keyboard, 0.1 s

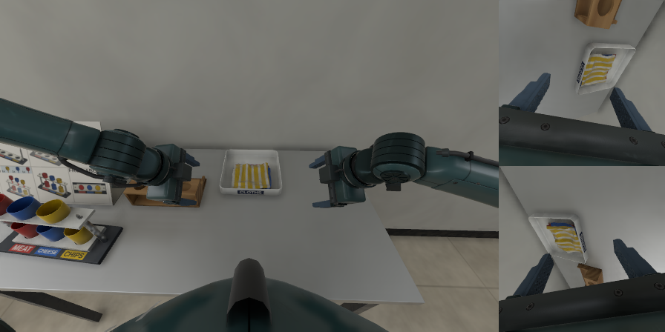R 170 358 315, -25 84 48, -1 50 -87, 90. L -144 355 319, 25 84 49, 0 -50 86, 90. Base. Head 0 43. Camera 581, 0 68 73, 100 0 0

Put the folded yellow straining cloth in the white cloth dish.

esc
